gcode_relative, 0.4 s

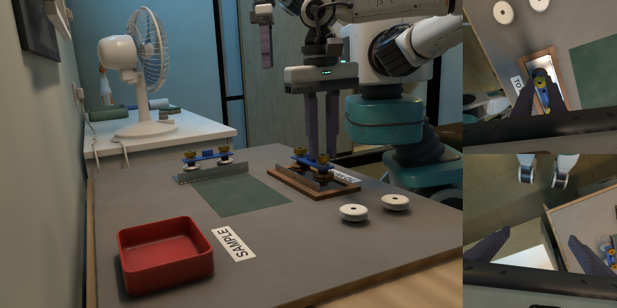R 372 8 253, 0 0 -100, 0 100 0, 128. L 246 464 87, 0 0 -100, 94 34 0, 25. Base. Camera 295 1189 273, 17 -95 -24, -98 -16 -8

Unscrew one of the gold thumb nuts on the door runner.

T2 G91 G1 X0.0 Y0.0 Z0.0 A0.0 B0.0 C48.0 S0.0
